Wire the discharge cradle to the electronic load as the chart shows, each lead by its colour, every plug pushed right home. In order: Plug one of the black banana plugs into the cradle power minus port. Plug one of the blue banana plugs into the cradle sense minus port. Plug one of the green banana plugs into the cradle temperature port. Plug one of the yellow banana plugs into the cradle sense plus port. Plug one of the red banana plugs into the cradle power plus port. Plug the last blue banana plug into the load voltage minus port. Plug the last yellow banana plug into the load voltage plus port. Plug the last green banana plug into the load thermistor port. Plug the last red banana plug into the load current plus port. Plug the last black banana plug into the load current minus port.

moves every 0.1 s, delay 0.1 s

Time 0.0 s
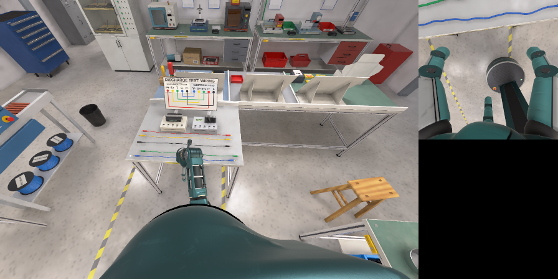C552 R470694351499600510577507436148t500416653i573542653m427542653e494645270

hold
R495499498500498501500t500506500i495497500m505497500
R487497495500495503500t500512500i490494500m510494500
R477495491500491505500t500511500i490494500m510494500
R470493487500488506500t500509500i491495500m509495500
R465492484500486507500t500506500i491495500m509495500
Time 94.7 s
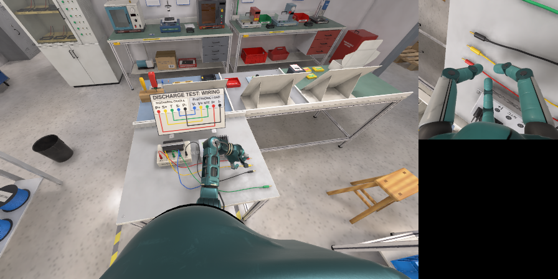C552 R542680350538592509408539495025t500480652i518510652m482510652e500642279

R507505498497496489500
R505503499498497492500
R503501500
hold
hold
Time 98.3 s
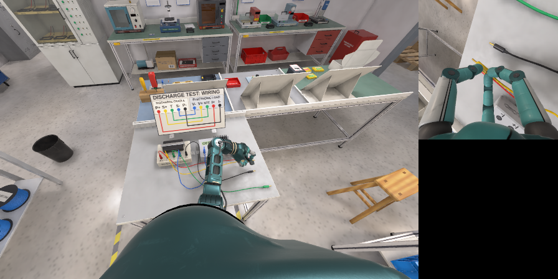C552 R551678353547588507412547495007t500479652i506504649m494504650e502640282

R484488505505507517500
R484492505505507518500
R484493504505507517500
R484493504506507517500
R484493504507507517500
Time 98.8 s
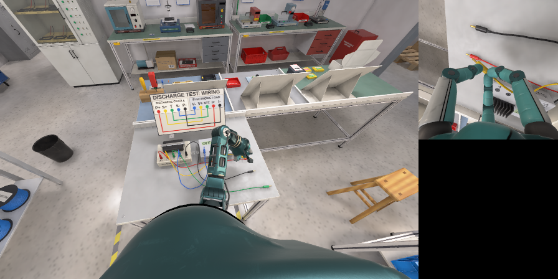C552 R541672356515598513402514512007t500479652i506504649m494503650e505637288

R484494504507506517500
R483494504508505517500
R483493504510504516500i491495495
R483494504511504515500
R484494503512504515500
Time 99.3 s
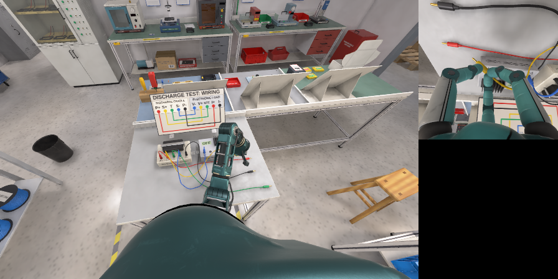C552 R532669358490596527403484520007t500479652i506503650m494503650e507637287

R484495503511504515500i490494495
R484495503510504516500
R484495504509505517500
R486495504508506517500
R486495503507506517500
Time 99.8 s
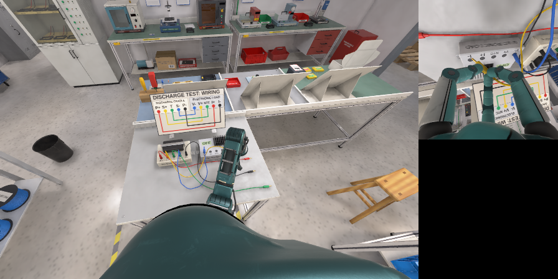C552 R522666361467582547415452522006t500479652i505503650m494504650e509639282

R486495503506505517500
R485495503505505518500
R485496503505506518500
R484498504504506518500
R484500506501505518500
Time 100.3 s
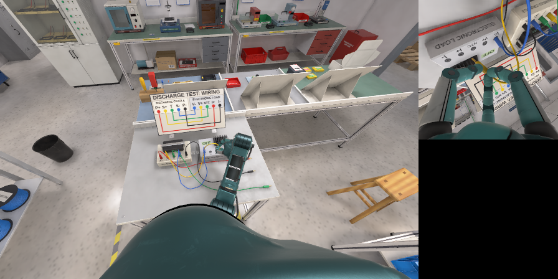C552 R513663363448562559438425525006t500479652i505503650m494504650e511641277

R483506508496503515500
R484511510492501512500
R486515511492499508500
R489515509494499504500
R494509505496499501500
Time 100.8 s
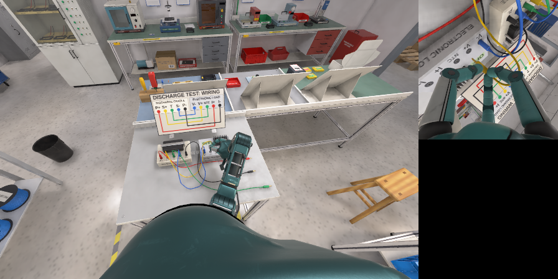C552 R505667367437555556457416534006t500479652i505503650m494504650e512639281

hold
hold
R500500499
hold
hold
hold
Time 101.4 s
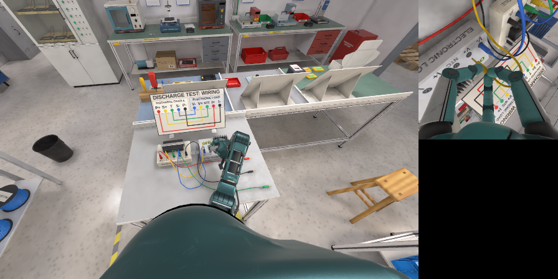C552 R504669368437556554457417536007t500479652i506503650m494504650e512638283

R500503499501500501500
R500506499502500502500
R501506499503500503500
R500506499503500502500
R499506501502500501500
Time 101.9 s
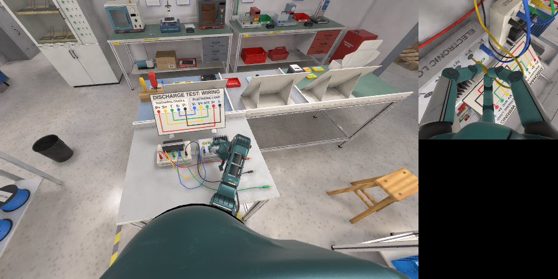C552 R504671368435552556460415533007t500479652i506503650m494504650e512639281

R499505503
R499504503
R500504501
hold
hold
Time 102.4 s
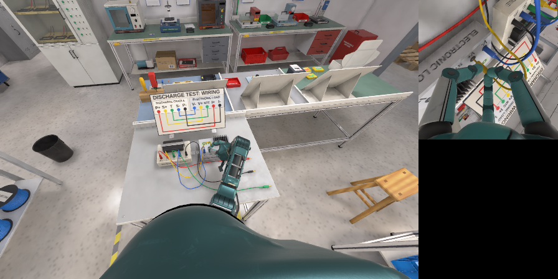C552 R504673369435551556460414532007t500479652i506503650m494504650e512639281

hold
R499504500
R500506500
R500508499
R499510500
R499511500
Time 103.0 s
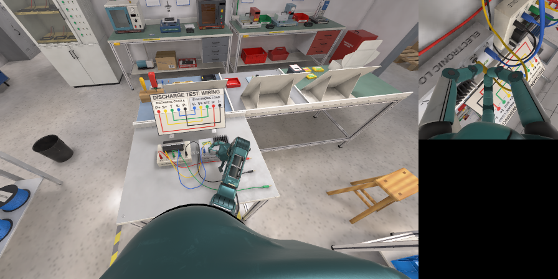C552 R504675369435551556460414532006t500479652i506503650m494504650e512640281

R499512500
R499514500
R499513501
Ri492495495
hold
